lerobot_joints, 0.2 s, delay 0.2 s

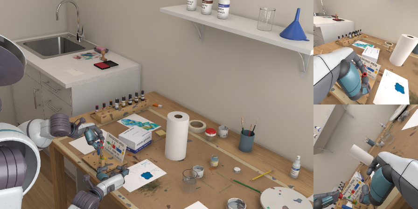R joints 14 5 -17 123 8 -22 84, 615 18 858, 53 85 -4, 85 -53 -5, 21, tips 24 29 133, 25 87 135, 8 55 93. L joints 46 37 -32 136 4 -91 103, 644 136 904, 45 -45 -78, -71 -71 0, 2, tips 24 -41 133, 27 -72 135, 9 -56 79. Torso joints 421. Base. Camera -171 -1099 1854, 61 66 -44, 75 -66 5
{"right_j1.pos": 14.1, "right_j2.pos": 5.4, "right_j3.pos": -17.5, "right_j4.pos": 123.3, "right_j5.pos": 8.1, "right_j6.pos": -21.7, "right_j7.pos": 84.2, "right_grip.pos": 18, "right_thumb_x.pos": 24.1, "right_thumb_y.pos": 29.3, "right_thumb_z.pos": 133.3, "right_index_x.pos": 25.2, "right_index_y.pos": 87.3, "right_index_z.pos": 134.9, "right_middle_x.pos": 8.4, "right_middle_y.pos": 54.6, "right_middle_z.pos": 92.9, "left_j1.pos": 46.2, "left_j2.pos": 36.7, "left_j3.pos": -32.2, "left_j4.pos": 136.2, "left_j5.pos": 4.2, "left_j6.pos": -91.2, "left_j7.pos": 103.2, "left_grip.pos": 2, "left_thumb_x.pos": 24.4, "left_thumb_y.pos": -41.0, "left_thumb_z.pos": 133.0, "left_index_x.pos": 27.1, "left_index_y.pos": -71.6, "left_index_z.pos": 135.0, "left_middle_x.pos": 8.9, "left_middle_y.pos": -55.9, "left_middle_z.pos": 79.2, "t1.pos": 420.7, "forward.pos": 0.0, "left.pos": 0.0, "turn_left.pos": 0.0}

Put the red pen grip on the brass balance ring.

{"right_j1.pos": 14.1, "right_j2.pos": 5.4, "right_j3.pos": -17.5, "right_j4.pos": 123.3, "right_j5.pos": 8.1, "right_j6.pos": -21.7, "right_j7.pos": 84.2, "right_grip.pos": 18, "right_thumb_x.pos": 23.9, "right_thumb_y.pos": 29.2, "right_thumb_z.pos": 133.3, "right_index_x.pos": 25.3, "right_index_y.pos": 87.4, "right_index_z.pos": 134.9, "right_middle_x.pos": 8.4, "right_middle_y.pos": 54.7, "right_middle_z.pos": 92.8, "left_j1.pos": 45.8, "left_j2.pos": 36.8, "left_j3.pos": -32.0, "left_j4.pos": 136.0, "left_j5.pos": 4.2, "left_j6.pos": -90.5, "left_j7.pos": 103.2, "left_grip.pos": 0, "left_thumb_x.pos": 25.1, "left_thumb_y.pos": -46.6, "left_thumb_z.pos": 131.0, "left_index_x.pos": 27.2, "left_index_y.pos": -67.0, "left_index_z.pos": 132.8, "left_middle_x.pos": 8.9, "left_middle_y.pos": -55.9, "left_middle_z.pos": 79.1, "t1.pos": 420.7, "forward.pos": -0.1, "left.pos": 0.0, "turn_left.pos": 0.0}
